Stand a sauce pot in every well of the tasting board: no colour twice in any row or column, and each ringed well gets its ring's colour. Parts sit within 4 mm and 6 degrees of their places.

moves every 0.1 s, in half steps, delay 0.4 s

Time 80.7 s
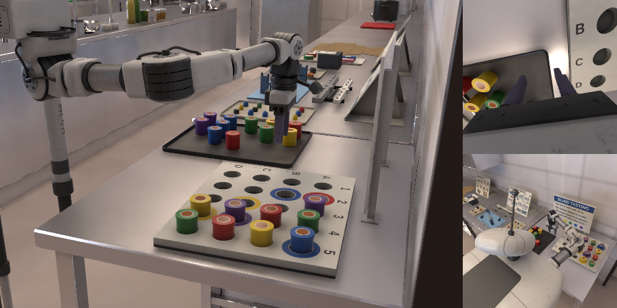C520 R532605568500600500469500405055e471554501

R488500597500500500500
R489500587
R491500567
R495502546
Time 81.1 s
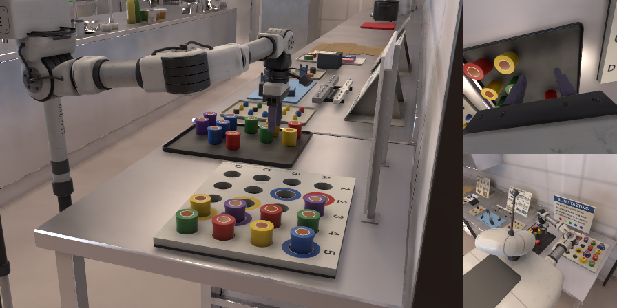C520 R530605590500600500469500405055e478553516

R498512522
R499520508
R500516500
hold
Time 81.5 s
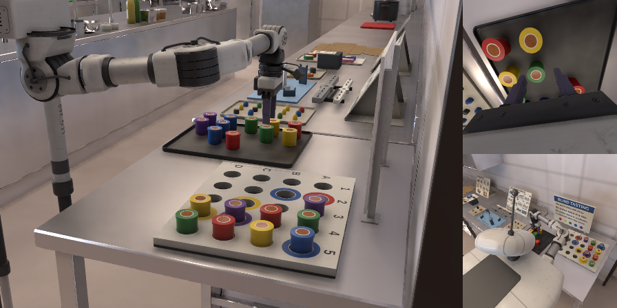C520 R528605605500600500469500405055e482553528

hold
hold
R500526500
R498550500500500500461
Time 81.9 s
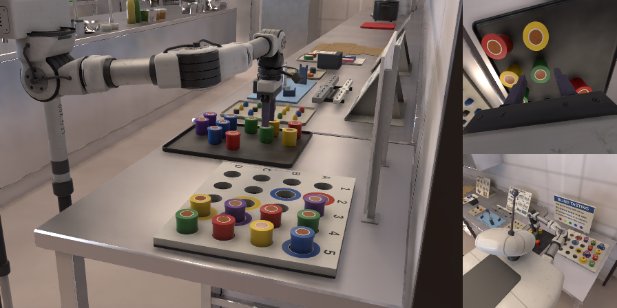C520 R528608606500600500469500405055e482555528

R498546500
R500524500
hold
hold
R500504500500500500490
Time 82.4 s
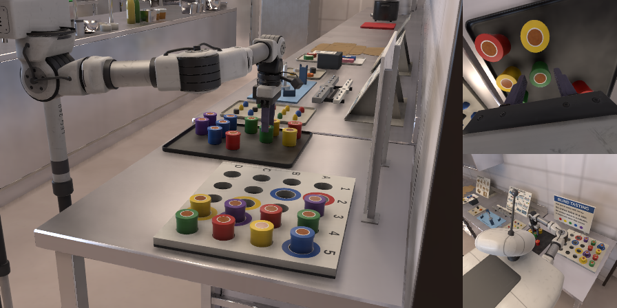C520 R528616606500600500469500405048e482558528

R500504500500500500490
R500502500500500500490
R500484500
R500462498
R501436494
R500424484
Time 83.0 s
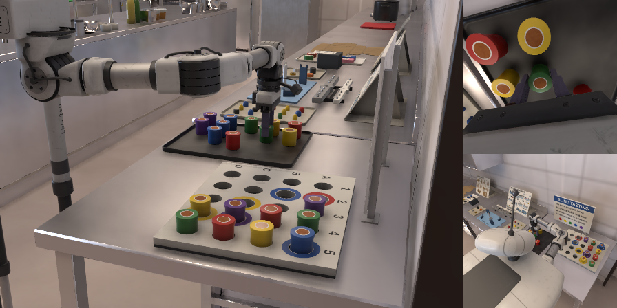C520 R528616606501600500469500405041e482558528

R499438450
R499462415
R498482397500500502500e470500417
R497494393e468508418
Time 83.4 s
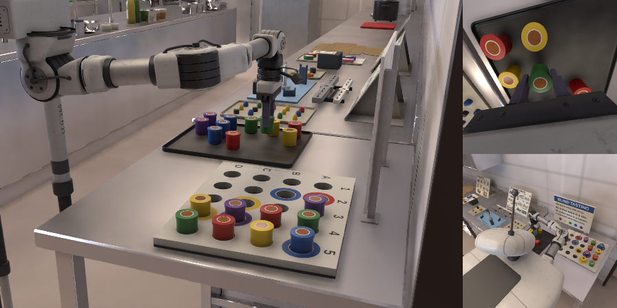C520 R528602603501600500469500405041e481552526

R497500393
R499500391
R499498391
R497500393
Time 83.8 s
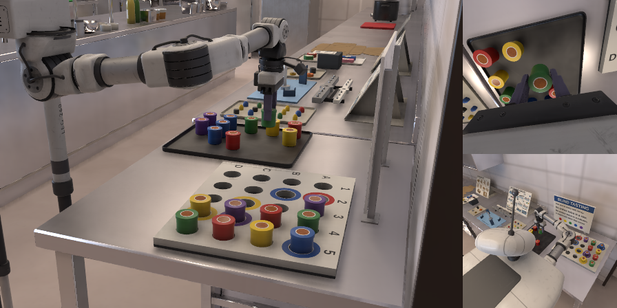C520 R527599581500600500469500405041e476551510

R497500393500500500500
R499500391
R499500391
R497500393
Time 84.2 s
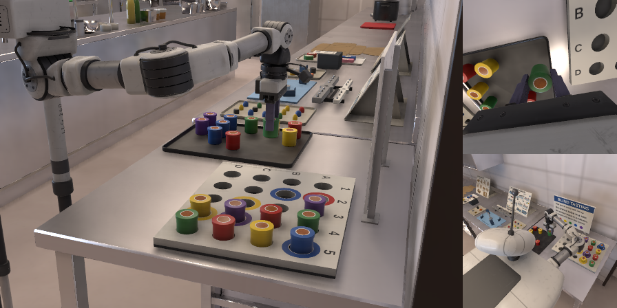C520 R527599560500600500469500405041e466552494

R497500393
R499500391
R499500391
R497500393
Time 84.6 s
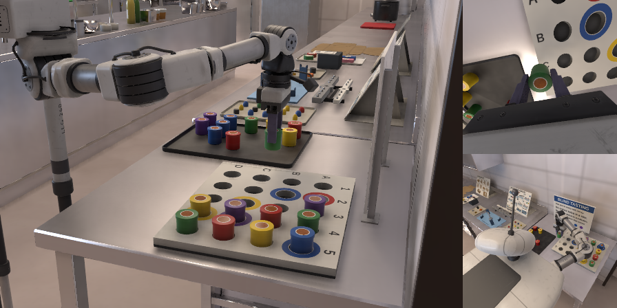C520 R526599534500600500470500405041e455553482

R497500393
R499500393
R498506399
R497514411
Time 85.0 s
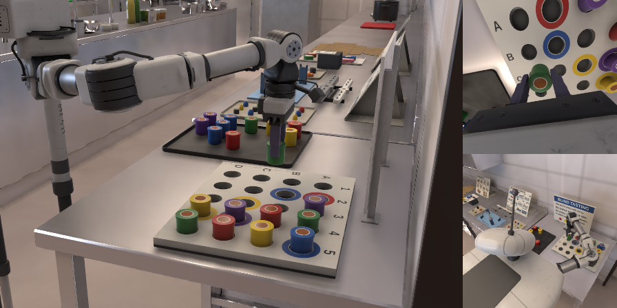C520 R526599510500600500470500405041e445553474

R498524439
R499530468
R501530488
R500526496
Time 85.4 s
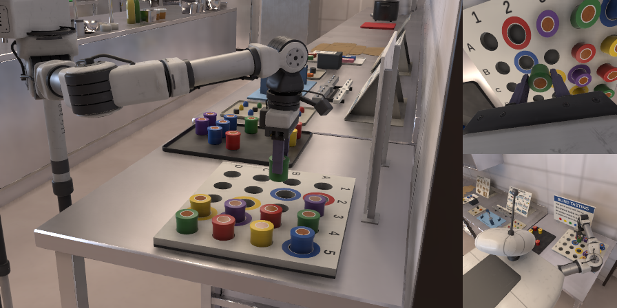C520 R525601490500600500469500405041e439554470

hold
R500504500
hold
hold
